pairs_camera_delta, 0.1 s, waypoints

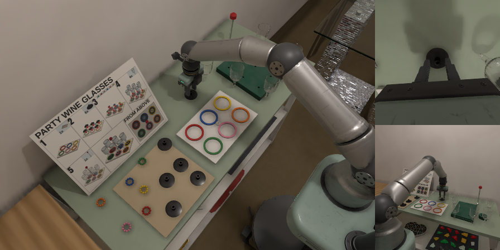R 15 -151 1202, 1 52 85, 63 -66 40, 34. Camera 976, -1 -53 -85

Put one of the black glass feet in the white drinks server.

position x=+0 y=+7 z=+12 rotation rx=+0.0 ry=+0.0 rz=+0.0
